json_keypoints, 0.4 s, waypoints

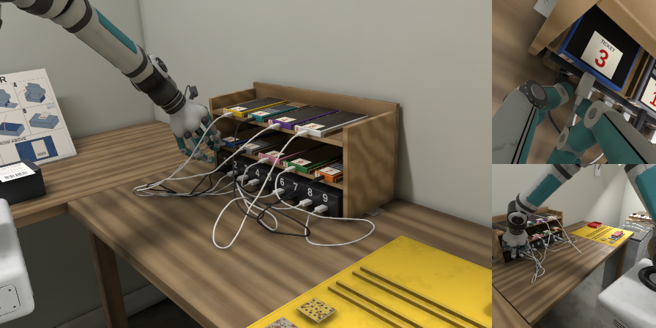R 651 273 84, 57 0 -82, -14 -99 -9, 24, tips 0 -15 148, -20 7 93, 5 4 144, -23 31 146, -37 -12 146. Base. Camera 166 -793 459, 45 83 -34, 87 -50 -7
{"arm": {"points": [583.2, 273.5, 183.1, 654.4, 295.1, 86.3, 648.0, 251.3, 82.1], "thumb": [0.0, -15.1, 148.3], "index": [-20.0, 6.6, 92.7], "middle": [5.3, 4.3, 144.4], "ring": [-22.7, 31.4, 146.5], "little": [-36.6, -12.2, 146.3]}, "base": [0.0, 0.0, 0.000]}

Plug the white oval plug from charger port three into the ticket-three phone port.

{"arm": {"points": [583.5, 274.5, 184.1, 656.2, 306.3, 88.5, 647.2, 242.5, 82.3], "thumb": [0.0, -29.1, 146.3], "index": [-19.9, 6.6, 93.0], "middle": [16.9, 18.6, 144.2], "ring": [-22.5, 30.9, 146.5], "little": [-36.6, -11.7, 146.5]}, "base": [0.0, 0.1, 0.000]}
